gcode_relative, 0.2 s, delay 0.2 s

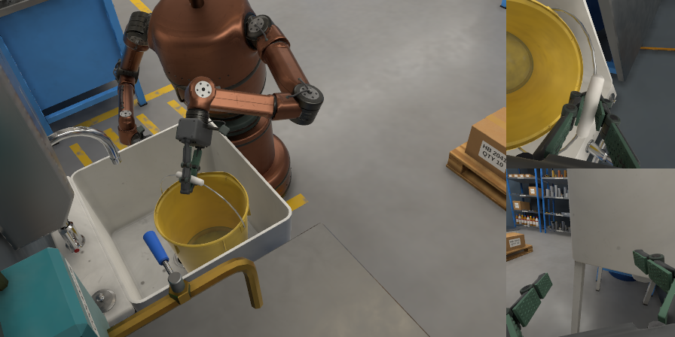R 450 -96 593, 46 89 -7, 85 -41 34, 138. L 859 191 953, 81 0 -59, 58 -17 80, 13. Camera 1651 674 1918, -66 -24 -72, -23 97 -11

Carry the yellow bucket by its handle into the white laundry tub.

T2 G91 G1 X0.0 Y-0.8 Z-6.6 A0.4 B0.3 C0.0 S0.1
